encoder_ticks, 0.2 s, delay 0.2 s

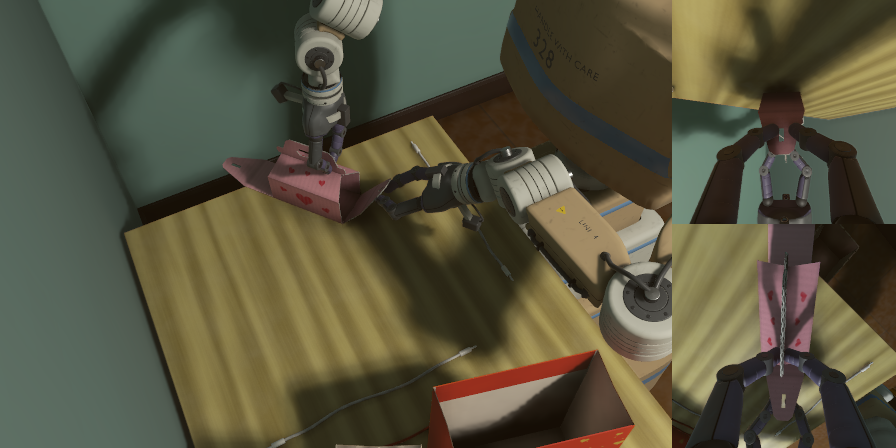R joints 121 -1 -118 68 -71 35 -58, 474 -103 105, 3 2 -100, -81 -59 -4, 0, tips 0 -8 145, 0 5 145. L joints 81 28 -87 124 -41 -41 17, 413 -17 82, 49 -66 -57, 80 60 0, 10, tips 0 13 146, 0 -13 147. Torso joints 375. Base. Camera 740 626 960, -21 -57 -80, -90 43 -7
3423,2035,701,2816,1235,2443,1389,0,0,-8,145,0,5,145,2973,2368,1061,3463,1582,1577,2246,10,0,13,146,0,-13,147,375,0,0,2048

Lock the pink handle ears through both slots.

3422,2035,700,2815,1235,2444,1388,0,0,9,137,0,-17,131,2960,2326,1082,3397,1644,1582,2177,10,0,13,146,0,-13,147,374,0,0,2048
